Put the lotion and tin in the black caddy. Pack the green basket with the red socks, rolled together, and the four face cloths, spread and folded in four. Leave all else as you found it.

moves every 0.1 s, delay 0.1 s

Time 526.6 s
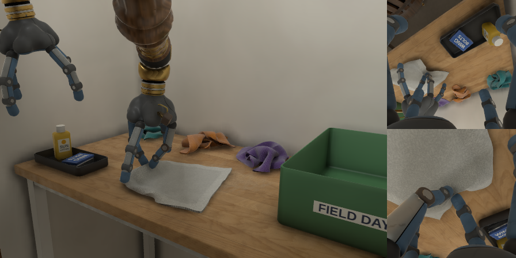C514 R470575452490599504407489535001t500491680i617500677m500512680r384500677e482474350 L407531452511598517407504537180t500600679i599500679m500401679r400500679e316453378

R508489496502500506500
R508489496502500506500
R508490496502500505500
R509491496502500505500
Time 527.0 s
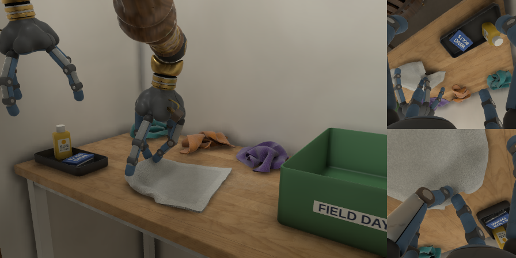C514 R473570451481598507408480534001t500491680i616500677m500512680r385500677e481474346 L407531452511598517407504537180t500600679i599500679m500401679r400500679e316453378

R509492495502500506500
R510492495502500506500
R510493495502500505500
R511494495503500505500
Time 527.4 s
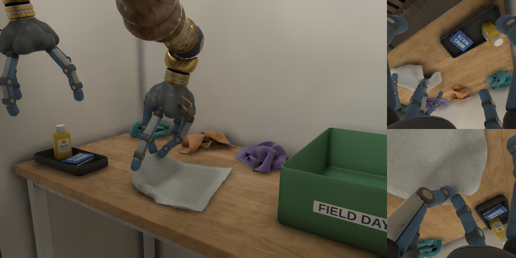C514 R477567450474596510410472533001t500491680i616500677m500512681r385500677e480475342 L407531452511598517407504537180t500600679i599500679m500401679r400500679e316453378

R511495495502500506500
R510495495502500506500
R511495495502500505500
R510496495502500505500
